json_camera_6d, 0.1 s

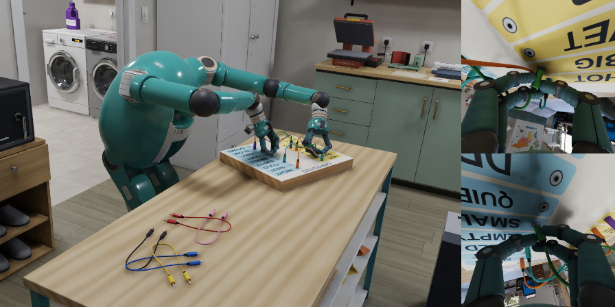R 170 -1 1848, 41 87 28, 48 -46 75, 0, tips 0 -10 129, 12 12 133, -12 -2 127. L 342 3 1858, -12 96 -27, 95 19 23, 0, tips 0 10 129, 12 -12 132, -12 1 126. Base. Camera 705, 6 -93 -35
{"right": {"position": [0.170, -0.001, 1.848], "rotation": [-0.779, 0.170, 0.604, 0.477, -0.465, 0.746], "gripper": 0.000, "thumb": [0.000, -0.010, 0.129], "index": [0.012, 0.012, 0.133], "middle": [-0.012, -0.002, 0.127]}, "left": {"position": [0.342, 0.003, 1.858], "rotation": [-0.272, 0.227, 0.935, 0.954, 0.188, 0.232], "gripper": 0.000, "thumb": [0.000, 0.010, 0.129], "index": [0.012, -0.012, 0.132], "middle": [-0.012, 0.001, 0.126]}, "base": [0.000, 0.000, 0.000]}

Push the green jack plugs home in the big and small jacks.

{"right": {"position": [0.170, 0.002, 1.850], "rotation": [-0.780, 0.168, 0.603, 0.477, -0.466, 0.745], "gripper": 0.015, "thumb": [0.000, -0.019, 0.130], "index": [0.012, 0.017, 0.131], "middle": [-0.012, 0.015, 0.131]}, "left": {"position": [0.341, 0.007, 1.860], "rotation": [-0.274, 0.224, 0.935, 0.953, 0.192, 0.233], "gripper": 0.015, "thumb": [0.000, 0.018, 0.130], "index": [0.012, -0.017, 0.131], "middle": [-0.012, -0.015, 0.130]}, "base": [0.000, 0.000, 0.000]}
